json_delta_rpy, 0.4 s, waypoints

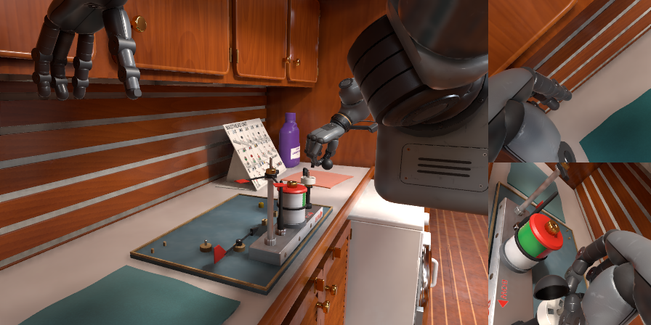R 368 -347 179, 26 10 -96, 43 88 21, 0, tips 17 38 107, 24 51 108, 6 45 64, -14 43 57. L 428 335 397, 0 0 -100, -100 0 0, 96, tips 17 13 122, 29 -106 123, 6 -107 125, -18 -107 121. Base. Camera 48 630 390, 49 -85 -20, -87 -50 -1

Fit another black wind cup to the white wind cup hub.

{"right": {"position": {"x": -0.5, "y": 0.1, "z": -5.2}, "rotation": {"roll": 0.0, "pitch": 0.4, "yaw": 0.1}, "thumb": {"thumb_x": 1.0, "thumb_y": 2.0, "thumb_z": -1.0}, "index": {"index_x": 0.0, "index_y": -2.5, "index_z": -1.0}, "middle": {"middle_x": 0.0, "middle_y": -1.0, "middle_z": 1.8}, "ring": {"ring_x": 0.0, "ring_y": -1.0, "ring_z": 1.6}}, "left": {"position": {"x": 0.2, "y": -0.3, "z": 0.0}}}
